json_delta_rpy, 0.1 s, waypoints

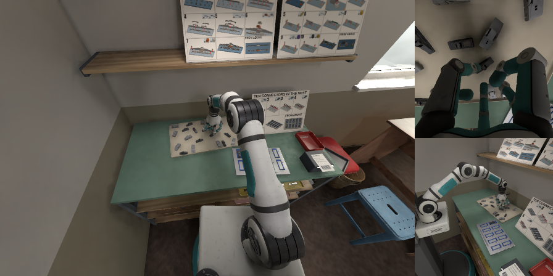R 713 153 58, 0 0 -100, -72 -69 0, 33, tips 0 -25 146, 25 -8 108, 14 20 146, -14 20 147, -25 -9 108. Base. Camera 20 189 794, 64 1 -77, 1 -100 0

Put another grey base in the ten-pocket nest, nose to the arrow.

{"arm": {"position": {"x": 0.8, "y": 0.8, "z": -19.2}, "thumb": {"thumb_x": 0.0, "thumb_y": 0.0, "thumb_z": -0.1}, "index": {"index_x": 0.1, "index_y": 0.0, "index_z": -0.1}, "middle": {"middle_x": 0.6, "middle_y": 1.1, "middle_z": 0.1}, "ring": {"ring_x": 0.0, "ring_y": -0.1, "ring_z": 0.0}, "little": {"little_x": -0.2, "little_y": 0.2, "little_z": 0.7}}, "base": {"forward": -0.4, "left": 0.4, "turn_left": -0.1}}
